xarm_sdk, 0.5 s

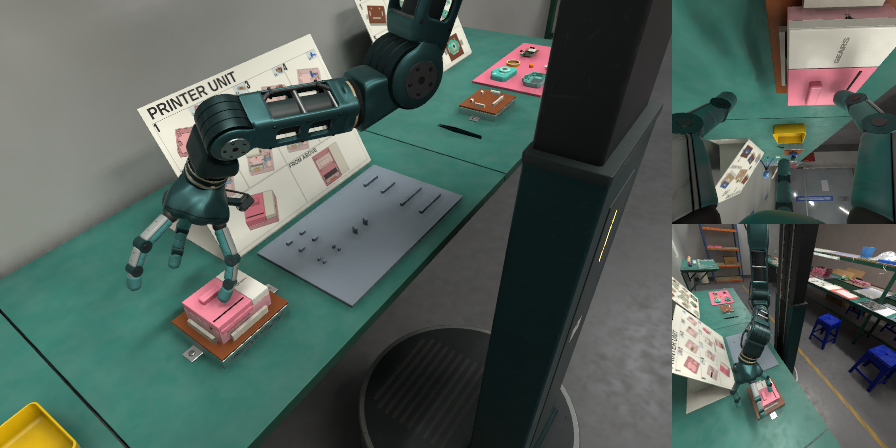R 282 451 101, -1 56 -83, -86 42 30, 122, tips 0 -69 153, 62 36 153, -59 34 153. Base. Camera -254 681 590, 54 -58 -62, -77 -64 -7
arm.set_servo_cartesian([281.9, 451.0, 101.1, 160.2, 28.4, -126.0])
arm.set_gripper_position(704)
arm.move_thumb(0.0, -68.8, 152.7)
arm.move_index(62.0, 35.8, 153.1)
arm.move_middle(-59.0, 34.1, 152.8)
base.move(0.0, 0.0, 0.0)

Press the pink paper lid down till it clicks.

arm.set_servo_cartesian([257.5, 412.6, 163.7, 159.4, 41.6, -126.6])
arm.set_gripper_position(850)
arm.move_thumb(0.0, -85.6, 152.1)
arm.move_index(73.7, 42.9, 152.8)
arm.move_middle(-72.8, 41.8, 152.7)
